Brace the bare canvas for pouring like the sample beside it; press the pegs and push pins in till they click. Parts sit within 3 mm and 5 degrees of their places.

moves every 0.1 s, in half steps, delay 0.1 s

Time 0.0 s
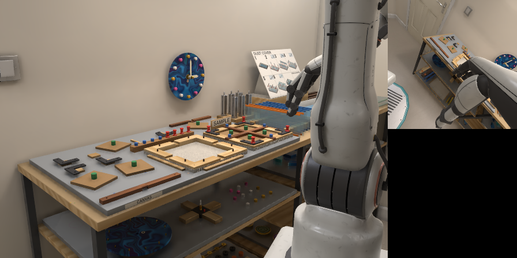C516 R589557477501600500412501547136t521485675i530648677m506649678r482650673l460647646e562478383

hold
B501497500
B503490500
R499500502 B506480500
B509469500
B512460500
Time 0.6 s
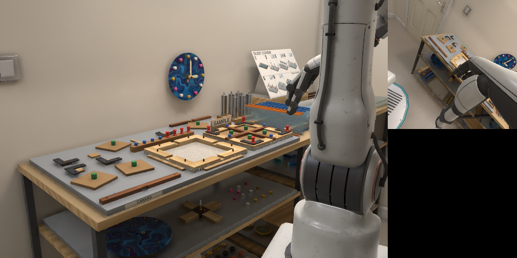C516 R591556485501600501412500547136t521485675i530648677m506649678r482650673l460647646e563478391

B515453500
B517446499
B518441499
B519438500
B519436500
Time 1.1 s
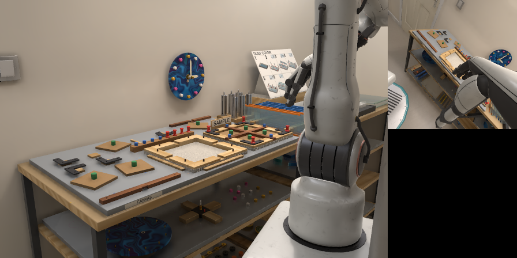C516 R597557516501600500412501547136t521485675i530648677m506649678r482650673l460647646e569478422

B519436500
B519437500
B518441500
B517445499
B515452499
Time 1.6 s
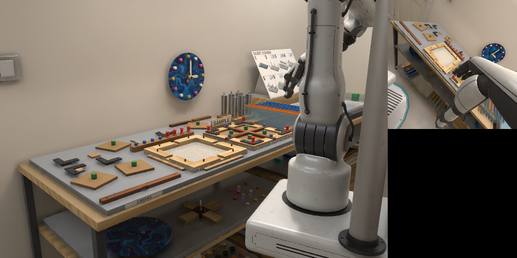C516 R604557550501600500412501547136t521485675i530648677m506649678r482650673l460647646e576478456

B513459500
B510467500
B507476500
B504486500
hold
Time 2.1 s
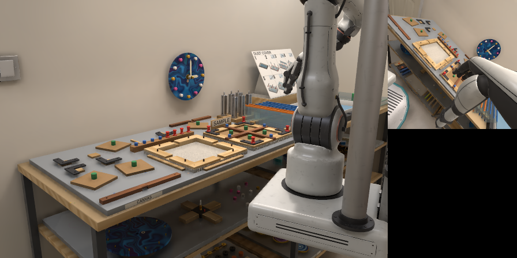C516 R607557567501600500412501547136t521485675i530648677m506649678r482650673l460647646e579478473

hold
hold
hold
hold
R500502500
R498512499e500512500
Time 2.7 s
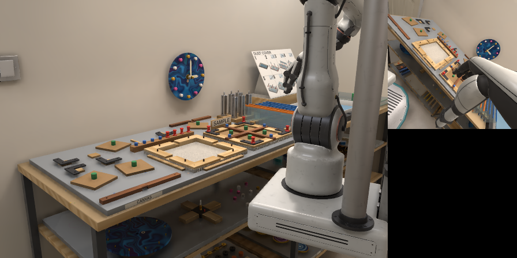C516 R607557566501600500412501547136t521485675i530648677m506649678r482650673l460647646e579478472

R498526499e500528500
R498540499e500540500
R500552500e502542501
R500550500e502542501
R500546500e500542500
